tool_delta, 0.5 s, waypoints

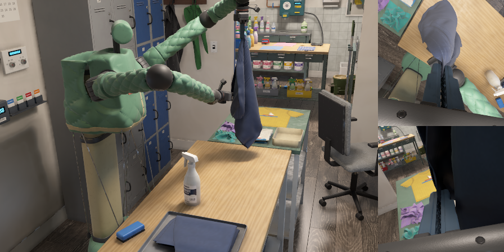R 231 635 2225, 62 18 76, 77 0 -63, 3. L 278 294 2180, 0 100 0, 5 0 -100, 4. Base. Camera 1861, -1 35 94, 100 3 0

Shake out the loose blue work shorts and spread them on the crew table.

R500500500500500500497 L500500499500500500496 B500500500
